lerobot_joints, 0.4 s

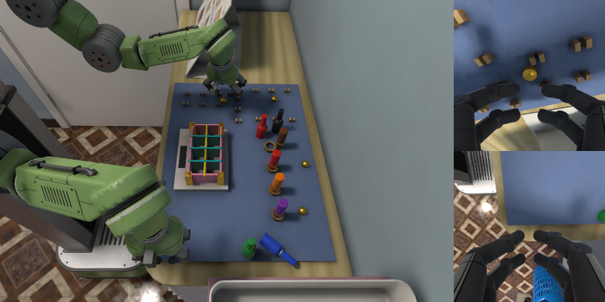R joints 20 -32 82 61 58 -145 37, 423 -321 998, 0 0 -100, 100 1 0, 11, tips 18 -14 147, 18 13 146, -18 14 146, -18 -14 146. L joints -7 9 22 77 115 130 115, 549 215 922, 10 29 -95, -93 36 1, 25, tips 18 21 131, 18 -19 131, -18 -19 131, -18 19 131. Torso joints 809. Base. Camera 531 -461 1570, 2 55 -83, 100 -1 2
{"right_j1.pos": 19.8, "right_j2.pos": -31.6, "right_j3.pos": 82.3, "right_j4.pos": 60.6, "right_j5.pos": 57.6, "right_j6.pos": -144.9, "right_j7.pos": 37.5, "right_grip.pos": 9, "right_thumb_x.pos": 18.4, "right_thumb_y.pos": -13.6, "right_thumb_z.pos": 146.5, "right_index_x.pos": 18.4, "right_index_y.pos": 13.4, "right_index_z.pos": 146.1, "right_middle_x.pos": -18.4, "right_middle_y.pos": 13.6, "right_middle_z.pos": 146.2, "right_ring_x.pos": -18.4, "right_ring_y.pos": -13.6, "right_ring_z.pos": 146.2, "left_j1.pos": -7.1, "left_j2.pos": 8.8, "left_j3.pos": 21.7, "left_j4.pos": 77.5, "left_j5.pos": 115.5, "left_j6.pos": 129.6, "left_j7.pos": 114.6, "left_grip.pos": 19, "left_thumb_x.pos": 18.5, "left_thumb_y.pos": 21.4, "left_thumb_z.pos": 131.0, "left_index_x.pos": 18.4, "left_index_y.pos": -19.1, "left_index_z.pos": 130.7, "left_middle_x.pos": -18.4, "left_middle_y.pos": -18.9, "left_middle_z.pos": 130.7, "left_ring_x.pos": -18.4, "left_ring_y.pos": 19.0, "left_ring_z.pos": 130.8, "t1.pos": 809.2, "forward.pos": 0.0, "left.pos": 0.0, "turn_left.pos": 0.0}

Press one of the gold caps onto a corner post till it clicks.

{"right_j1.pos": 19.8, "right_j2.pos": -31.6, "right_j3.pos": 82.3, "right_j4.pos": 60.6, "right_j5.pos": 57.6, "right_j6.pos": -144.9, "right_j7.pos": 37.5, "right_grip.pos": 9, "right_thumb_x.pos": 18.4, "right_thumb_y.pos": -13.8, "right_thumb_z.pos": 146.6, "right_index_x.pos": 18.4, "right_index_y.pos": 12.7, "right_index_z.pos": 146.0, "right_middle_x.pos": -18.4, "right_middle_y.pos": 13.7, "right_middle_z.pos": 146.2, "right_ring_x.pos": -18.4, "right_ring_y.pos": -13.7, "right_ring_z.pos": 146.2, "left_j1.pos": -7.3, "left_j2.pos": 8.7, "left_j3.pos": 21.1, "left_j4.pos": 77.6, "left_j5.pos": 116.3, "left_j6.pos": 128.3, "left_j7.pos": 115.5, "left_grip.pos": 16, "left_thumb_x.pos": 18.5, "left_thumb_y.pos": 18.6, "left_thumb_z.pos": 131.0, "left_index_x.pos": 18.4, "left_index_y.pos": -18.1, "left_index_z.pos": 130.7, "left_middle_x.pos": -18.4, "left_middle_y.pos": -17.9, "left_middle_z.pos": 130.6, "left_ring_x.pos": -18.4, "left_ring_y.pos": 17.8, "left_ring_z.pos": 130.8, "t1.pos": 809.2, "forward.pos": 0.1, "left.pos": -0.1, "turn_left.pos": 0.0}
